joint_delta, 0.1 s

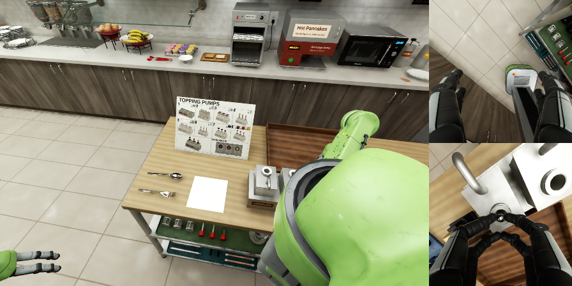R joints 75 10 61 41 122 146 31, 214 -676 181, 0 0 -100, 96 28 0, 12, tips 19 -13 146, 18 15 146, -18 6 144, -18 -6 143. L joints 17 -18 82 52 68 -157 141, 469 317 189, 0 0 -100, 0 -100 0, 126, tips 18 74 147, 18 -74 147, -18 -74 147, -18 74 147. Torso joints 834. Base. Head -35 45. Camera 99 -49 803, 58 -41 -71, -57 -82 0

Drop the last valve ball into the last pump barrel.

R500500500500500500500502t500500500i500502500m500502500r500498500 B500500500
